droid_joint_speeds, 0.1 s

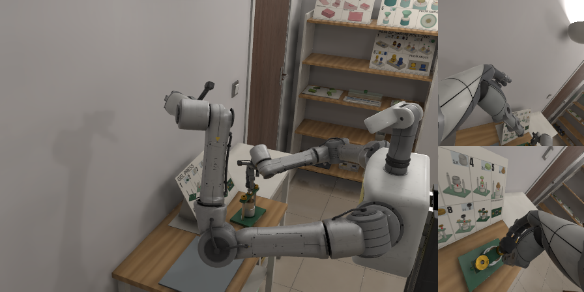R joints 36 60 -48 103 32 -96 109, 637 -461 187, 1 1 -100, 42 -91 -1, 40, tips 14 22 134, 26 79 136, 7 78 135, -11 46 60. L joints 71 35 3 105 74 -87 73, 653 110 767, -4 -89 -45, -98 13 -15, 104, tips 9 10 133, 25 -112 135, 7 -113 135, -11 -113 131. Torso joints 856. Base. Camera 100 1242 1252, 34 -83 -44, -92 -39 3

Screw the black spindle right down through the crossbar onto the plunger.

[-0.15, 0.54, -0.22, 0.33, -0.05, 1.27, -1.08, 0.61, 0.000, 0.000, 0.000, 0.000, 0.000, 0.000, 0.000, 0.000, 0.000, 0.000, 0.000, 0.000, 0.00, 0.00, 0.00, 0.01, 0.00, 0.00, 0.00, 0.00, 0.000, 0.000, 0.000, 0.000, 0.000, 0.000, 0.000, 0.000, 0.000, 0.000, 0.000, 0.000, 0.000, 0.000, 0.000, 0.00]
